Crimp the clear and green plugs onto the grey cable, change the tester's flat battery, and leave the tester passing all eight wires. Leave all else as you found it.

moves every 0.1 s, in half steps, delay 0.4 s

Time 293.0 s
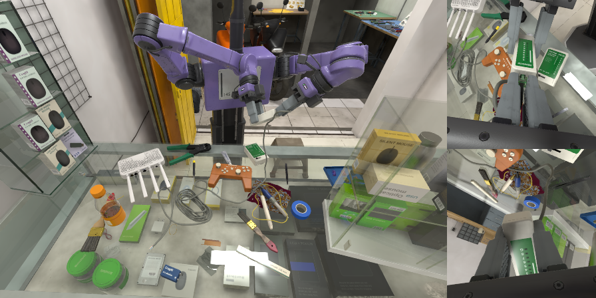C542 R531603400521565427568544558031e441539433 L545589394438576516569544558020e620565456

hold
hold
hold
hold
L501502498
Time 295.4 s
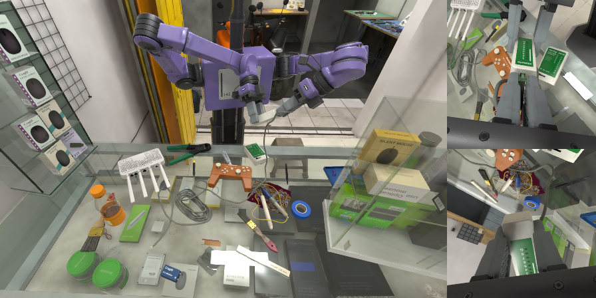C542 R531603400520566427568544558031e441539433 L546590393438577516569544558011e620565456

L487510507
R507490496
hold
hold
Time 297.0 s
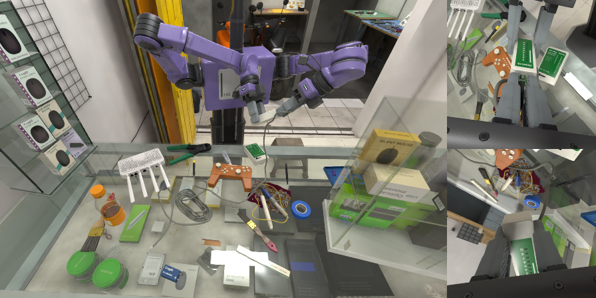C542 R531603399520565427568544558031e441539433 L546590393438576517569544558011e620565456

L500500500
hold
hold
hold
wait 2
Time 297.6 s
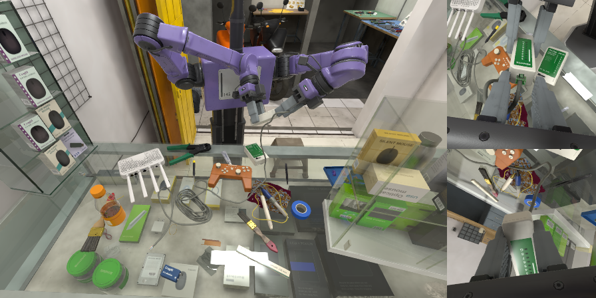C542 R531603399520565427569544558031e441539433 L546590393438576517569544558029e620565456

hold
hold
L501482512e508500506
L502466524
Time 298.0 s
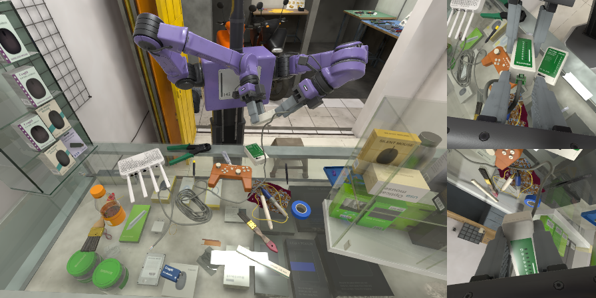C542 R531603399520565427569544558031e441539433 L546590393438576517569544558029e620565456

L504452532
L509452535498502499500
L537460538483508492500
L571476541469516485505
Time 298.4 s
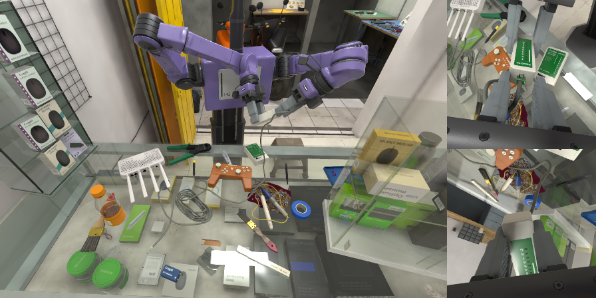C542 R531603399521565427569544558031e441539433 L546588394438576517569544558030e621564457

L600496542459522480500e557508566
L616512542458526476500e560522569
L624522538462524475500e558530570
R504500499502502499500 L623526536466524474500e554532573
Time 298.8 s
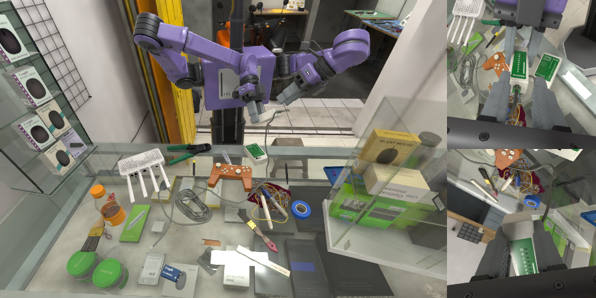C542 R531603399521565427569544558031e441539433 L548581399439578515571544555030e623561460

R519508493509512496500 L623530534471522475500e548534572
R538516488519520493500 L623532534474522474500e544540571
R556520483525526491500 L625534533476520473500
R562520484528528488500e571512479 L627534533476520473500
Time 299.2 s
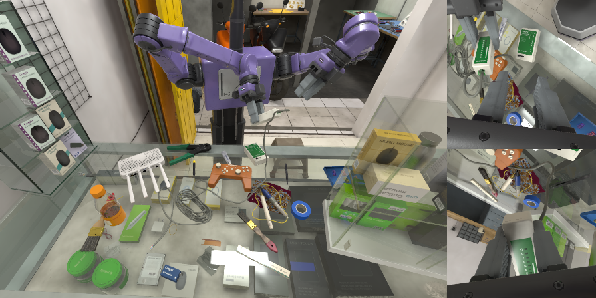C542 R531603400521565427569544558031e441539433 L570582407453588500584545531035e636566476

R562522484528530488500e569516480 L627536533478520471500
R558522485527530487500e567520480 L622534532479520468500
R558520485527528487500e566522485 L620534530481522466500
R558520485527528487500e564526485 L617534529480522464500
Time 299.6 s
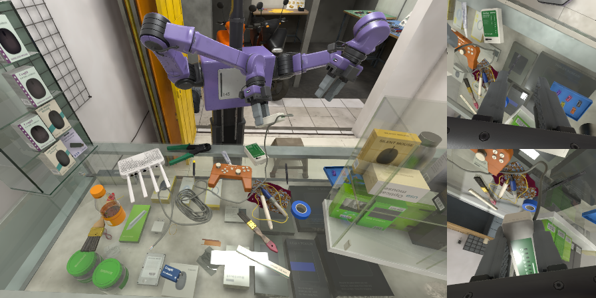C542 R536605398516571431576536555031e449539432 L589587413465593491592536514035e642571486

R560522484528528488500e565530487 L606532526485520465500
R562524484528530488500e567534488 L587526523488516470500
R562526486526528489500e567538488 L553516513495510481500
R559530489526528489500
